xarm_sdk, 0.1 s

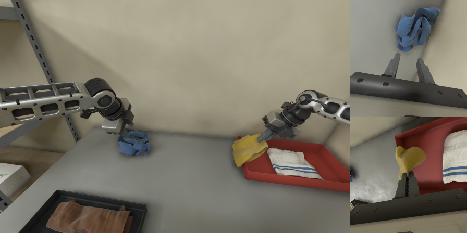R 549 -397 125, 26 32 -91, -21 -90 -38, 4. L 595 120 181, 45 -12 -88, 85 -22 47, 39. Base. Head -6 32. Camera 129 -9 513, 85 -8 -52, -10 -100 0
right.set_servo_cartesian([549.4, -396.5, 124.5, -157.4, -9.5, -17.0])
right.set_gripper_position(27)
left.set_servo_cartesian([594.7, 119.9, 180.8, 151.9, 0.2, 75.3])
left.set_gripper_position(305)
base.move(0.0, 0.0, 0.0)
head.move(-5.7, 31.6)

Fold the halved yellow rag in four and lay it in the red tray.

right.set_servo_cartesian([543.5, -418.6, 110.4, -155.6, -9.7, -17.3])
left.set_servo_cartesian([594.4, 119.9, 180.5, 151.9, 0.2, 75.3])
